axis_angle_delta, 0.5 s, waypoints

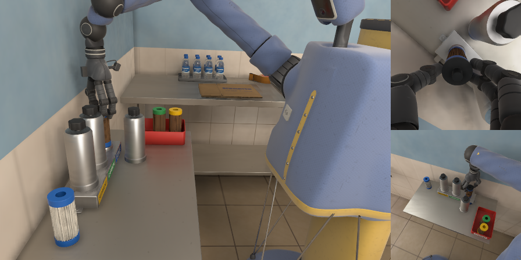R 772 -154 179, 0 0 -100, -59 81 0, 48, tips 0 -36 177, 15 35 178, -15 35 178. Base. Camera 583 807 511, -13 -91 -39, -99 12 5

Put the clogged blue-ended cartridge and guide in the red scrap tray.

position: -0.5 -0.6 2.7; rotation: 0.06 0.09 -0.99 1.0; gripper: 3.0; thumb: 0.0 1.4 -0.4; index: 0.0 -1.3 -0.3; middle: 0.0 -1.2 -0.3
base: 0.0 0.0 0.0
